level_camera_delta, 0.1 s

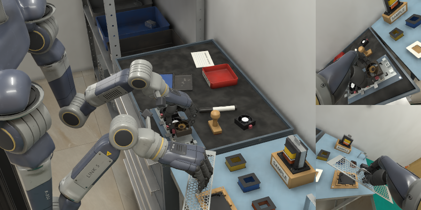R 65 776 718, 34 94 -4, 94 -34 -10, 0, tips 15 48 121, 21 53 126, 5 48 123, -12 48 121, -29 50 109. L 26 859 1034, 0 100 0, -95 0 -30, 45, tips 15 -17 124, 23 -77 126, 6 -77 125, -10 -40 60, -21 -39 55. Base. Camera 928, -3 60 80, 100 6 0

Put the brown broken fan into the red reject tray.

R500500500t506531480i498475487m500493496r500498499l501499500 L507458514500498495485t500492499i500505499m500505499r500500499l500500498 B500500500
